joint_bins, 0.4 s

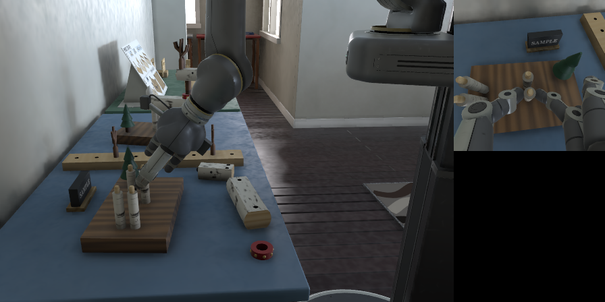R joints -18 54 21 124 55 -50 76, 547 269 96, 61 8 -79, 15 -99 2, 17, tips 0 -21 176, 30 100 175, 0 19 178, -30 96 176. Torso joints 901. Camera 164 927 438, 28 -89 -36, -96 -30 0

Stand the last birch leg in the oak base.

128 128 128 128 128 128 128 53 128 124 128 128 138 121 128 134 127 128 144 117 128
